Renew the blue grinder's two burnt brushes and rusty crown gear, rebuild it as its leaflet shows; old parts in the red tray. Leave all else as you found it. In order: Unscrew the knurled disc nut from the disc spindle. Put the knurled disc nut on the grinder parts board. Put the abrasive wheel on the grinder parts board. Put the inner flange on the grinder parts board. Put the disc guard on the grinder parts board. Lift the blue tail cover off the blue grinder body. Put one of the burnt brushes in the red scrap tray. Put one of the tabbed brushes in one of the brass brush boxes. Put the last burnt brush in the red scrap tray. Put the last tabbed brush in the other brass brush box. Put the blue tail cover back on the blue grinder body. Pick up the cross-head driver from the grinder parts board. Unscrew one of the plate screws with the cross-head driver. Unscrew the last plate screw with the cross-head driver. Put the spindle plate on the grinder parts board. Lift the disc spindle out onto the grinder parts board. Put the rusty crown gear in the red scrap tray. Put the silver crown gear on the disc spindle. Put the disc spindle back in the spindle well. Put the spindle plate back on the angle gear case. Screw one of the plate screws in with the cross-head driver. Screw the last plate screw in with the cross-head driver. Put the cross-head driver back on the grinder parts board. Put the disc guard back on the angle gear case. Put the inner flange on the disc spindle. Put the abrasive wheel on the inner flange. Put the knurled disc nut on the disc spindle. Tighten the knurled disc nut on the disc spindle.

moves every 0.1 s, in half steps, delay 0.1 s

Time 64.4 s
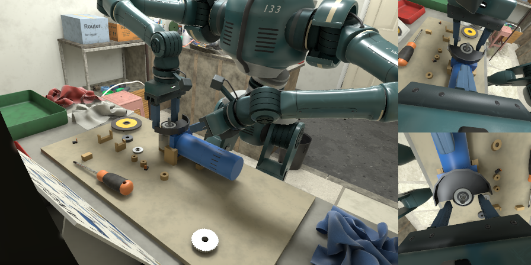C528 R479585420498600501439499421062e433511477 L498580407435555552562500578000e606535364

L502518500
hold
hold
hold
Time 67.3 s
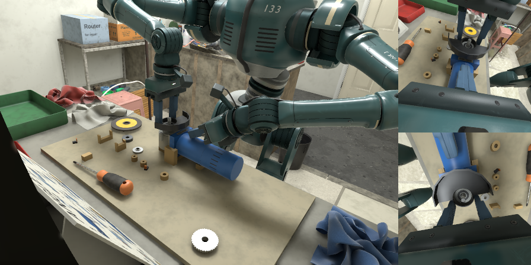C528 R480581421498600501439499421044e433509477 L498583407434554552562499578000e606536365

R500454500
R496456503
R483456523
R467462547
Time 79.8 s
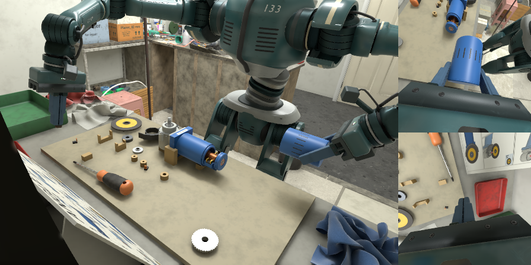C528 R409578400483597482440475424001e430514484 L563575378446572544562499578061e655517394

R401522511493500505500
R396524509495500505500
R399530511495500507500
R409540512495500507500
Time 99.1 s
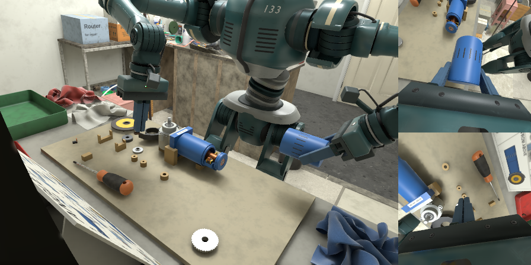C528 R459579399487598487418482446001e435508474 L563575379446572544562499578061e655518394

R395510499490514503500
R393512502491514505500
R393514504490516503500
R395512501490516503500
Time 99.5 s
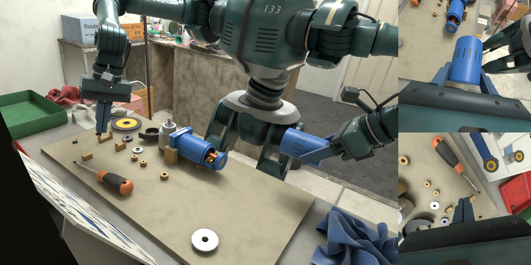C528 R436582399483597481413477457001e431512482 L563575378446572544562499578061e655518394

R395512499490516503500
R395516499490516503500e494512515
R395518499490514501500
R397518501488514502500
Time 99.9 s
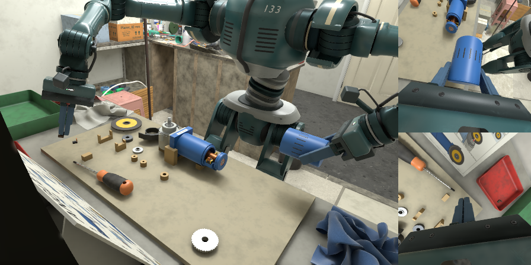C528 R412585399479595477409473470001e429515486 L563575378446572544562499578061e655518394

R399520499488516502500
R398522497488516502500
R400526495488514504500
R400530495488514504500
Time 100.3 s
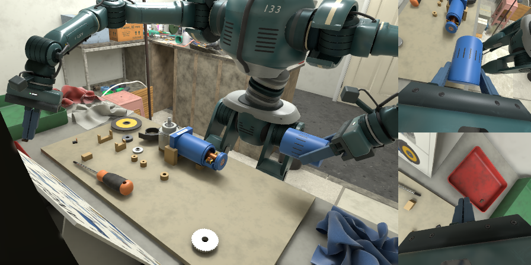C528 R390590399475593472406470483001e430522483 L563575378446572544562499578061e655518394

R415538497488514502500
R437544497490514501500
R467542499494508501500
R491538497
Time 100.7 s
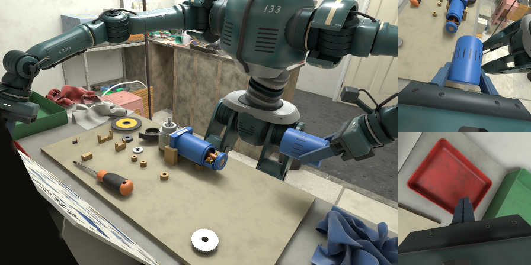C528 R375599399472591468405469493001e434531476 L563575378446572544562499578061e655518394

R500530498
R502522498
hold
hold
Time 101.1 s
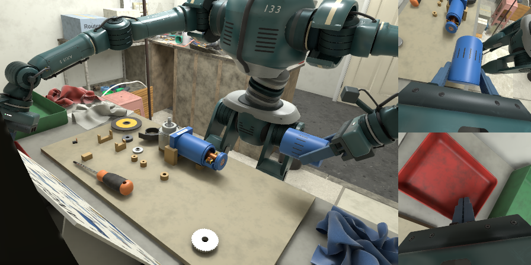C528 R375604399472590468405468494001e436534474 L563575379446572544562499578061e655518394

hold
hold
R500504500500500500514
R500504500500500500511
hold
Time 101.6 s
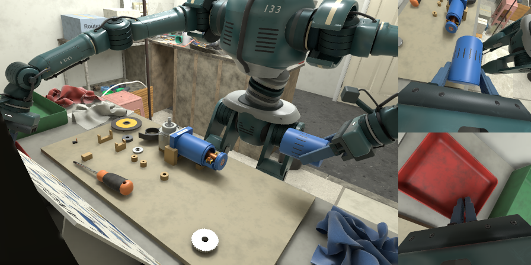C528 R375604399472590468405468494012e436535474 L563575378446572544562499578061e655518394

hold
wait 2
R502480500
R502458500
R498450502
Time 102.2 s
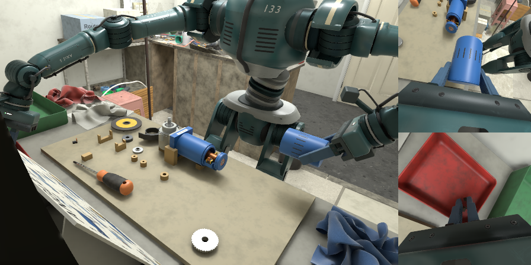C528 R376600399472590467405468494012e434532476 L563575378446572544562499578061e655518394

R503452504502500500516
R520450513510492497500
R542450524519482493500
R562458537523478491500
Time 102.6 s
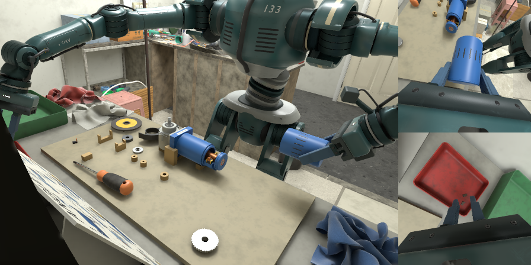C528 R380589401476593472405471485028e431524481 L563575378446572544562499578061e655518394

R578472547523478491500
R585484552523478489500
R589492552525478488500e491470538
R591498551522478487500
